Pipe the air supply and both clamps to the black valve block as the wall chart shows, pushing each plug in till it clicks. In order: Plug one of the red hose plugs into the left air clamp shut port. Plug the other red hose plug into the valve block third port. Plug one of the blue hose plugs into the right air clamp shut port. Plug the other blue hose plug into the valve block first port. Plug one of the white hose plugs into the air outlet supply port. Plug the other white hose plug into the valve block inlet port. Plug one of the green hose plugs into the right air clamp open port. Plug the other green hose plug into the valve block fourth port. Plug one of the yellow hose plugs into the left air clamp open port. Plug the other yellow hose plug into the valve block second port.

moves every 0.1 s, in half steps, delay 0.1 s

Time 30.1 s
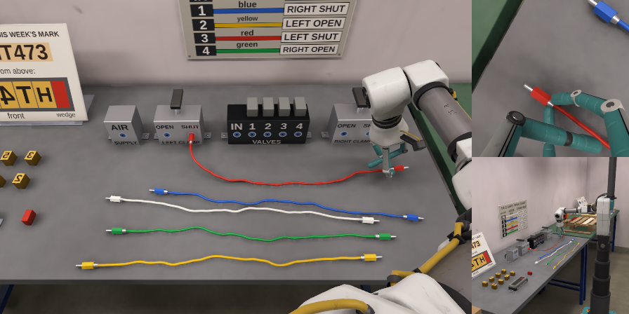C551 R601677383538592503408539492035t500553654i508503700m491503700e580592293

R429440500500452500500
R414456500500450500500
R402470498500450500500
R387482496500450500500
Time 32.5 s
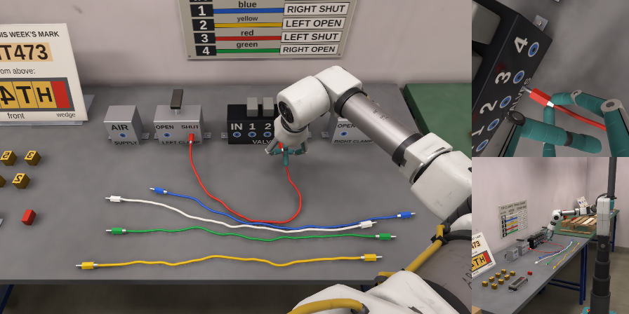C551 R529675397500592538499538408035t500553654i508503700m491503700e577596295

hold
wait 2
R507496503
R514496507
R515496509
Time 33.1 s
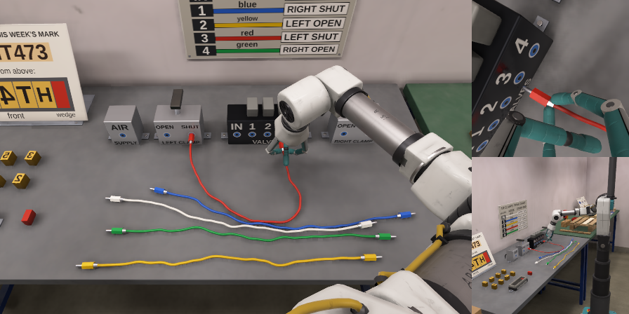C551 R530675398500592538499538408035t500553654i508503700m491503700e578596295

R508496511
R501496512
R499496513
R499496513
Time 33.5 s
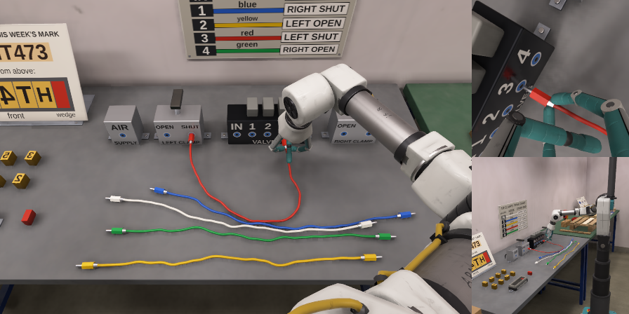C551 R532675400500592538499538408035t500553654i508503700m491503700e577595296

R498496510
R496494509
R494492508
R492488507
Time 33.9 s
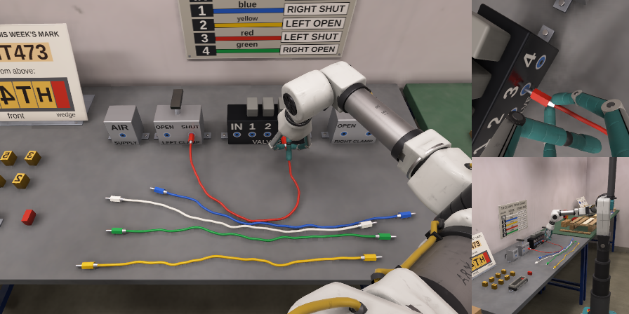C551 R532674402500592538499538408035t500553654i509504700m491505700e576596297

R493488510
R494488517
R495488524
R495488529
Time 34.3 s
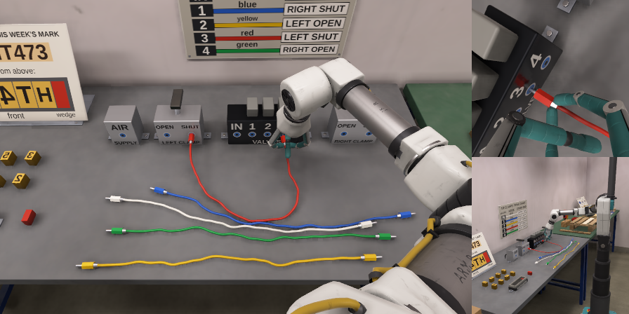C551 R531673403500593538499538407038t500553654i509508700m492508700e575596298

R496488531503500499500
R496488531
R498488532
R497488534
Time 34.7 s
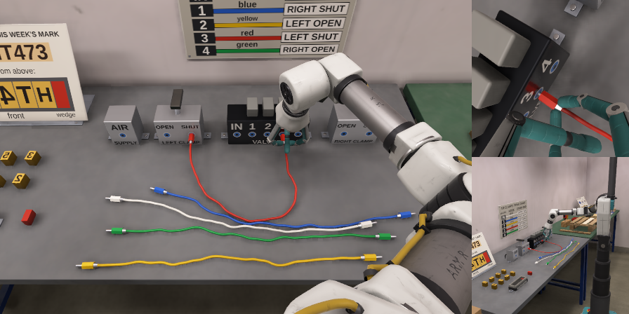C551 R531672406500593537500537407045t500553654i509514701m491514701e573597301

R496488536i490486495m510485495
Ri489485495m511485495
R498492523
R501496503i489484496
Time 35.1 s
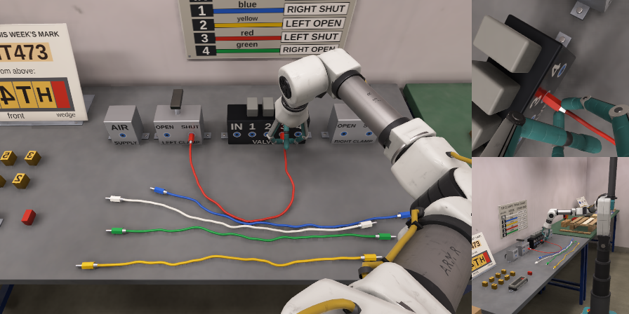C551 R531672409500593537500537407050t500553654i509518701m491518701e571597303

R500504487
R501508474
R499508469
R500506471
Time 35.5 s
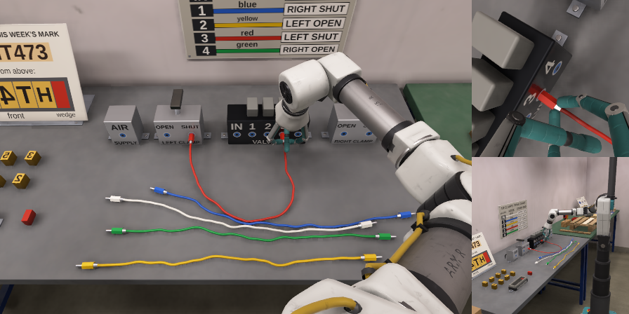C551 R531673407500593538500538407040t500553654i508510701m491510700e573597301

R499502478i490495497m512496496
R498500481i490500497m512500496
Ri491504498m511503497
Rm509504498
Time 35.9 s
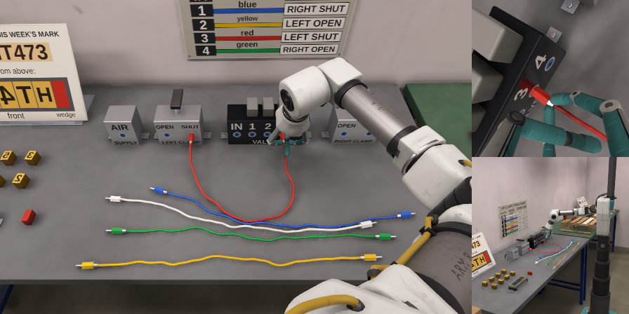C551 R531674404500592539500539408034t500553654i507502700m491503699e575596299

Ri492504498
Ri493502498m506501499
hold
Ri510506500m490506500
Ri511507499m490506498
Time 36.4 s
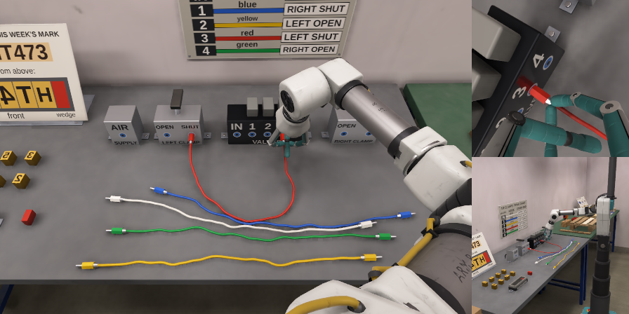C551 R531673403500592539500539408032t500553654i506504700m494505699e575596298

Ri512507500m490506499
Ri503501500m497501500
Ri498498501m501498502
Rm503497502
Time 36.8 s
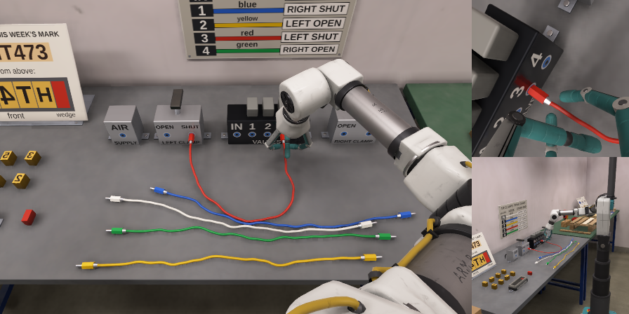C551 R531674403500592539500539408049t500553654i517511699m484511698e575596298

hold
Ri499499500
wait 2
R499478497500504500500
R498458495500510500500
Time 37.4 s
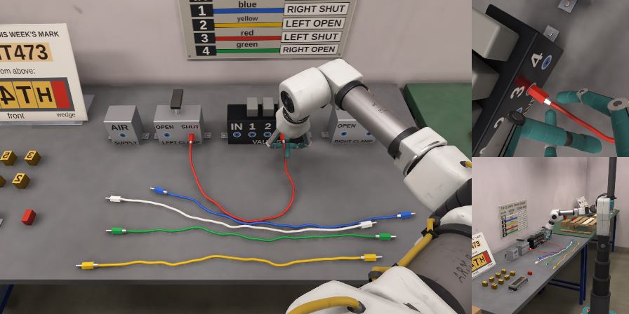C551 R531674403500592539500539408043t500553654i514508700m487508700e575596298

R499440488500524500500
R501436478500536500500
R508444468500546500500
R519454460500550500500
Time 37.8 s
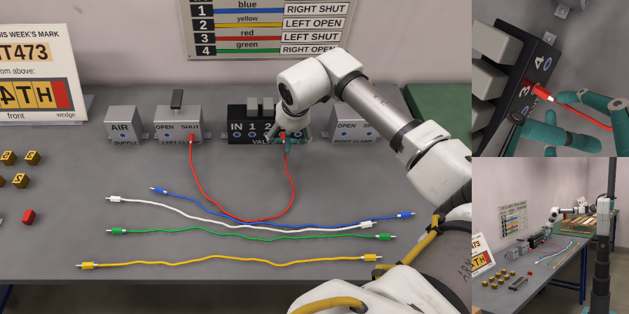C551 R531667402504592538490539408043t500553654i514508700m487508700e576594299

R533470449501552498500
R548482439501552498500
R566490429500552500500
R580494423500552500500
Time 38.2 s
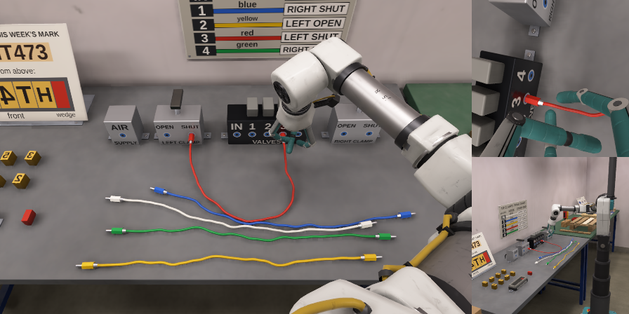C551 R537661395515592536465539415043t500553654i514508700m487508700e579592296

R594496418500550500500
R601498415498550499500
R607498413498548499500
R609498414498546499500
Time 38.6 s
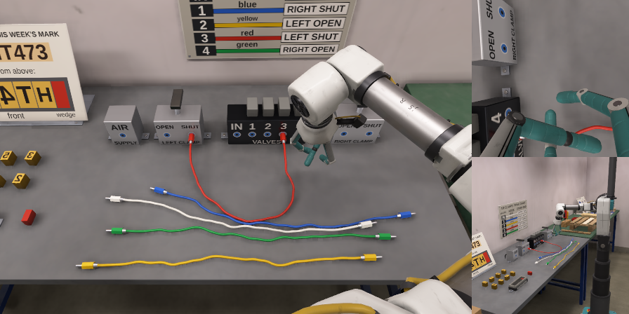C551 R551661382524592531443539428043t500553654i514508700m487508700e586586287

R610498415501546498500
R610504415500548500500
R607516417500550500500
R601530421498550499500
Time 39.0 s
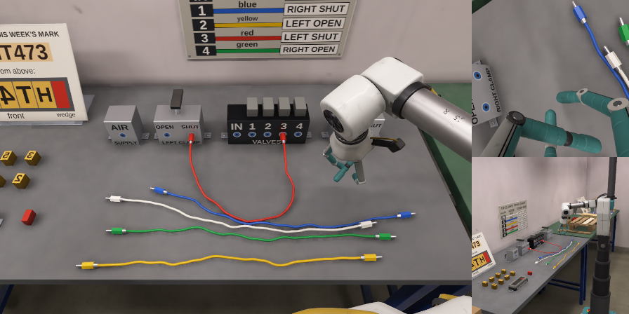C551 R570661368532592524426540446043t500553654i514508700m487508700e593576276

R590542430498550499500
R577548439498550499500
R560542453501546498500
R543532465501538498500
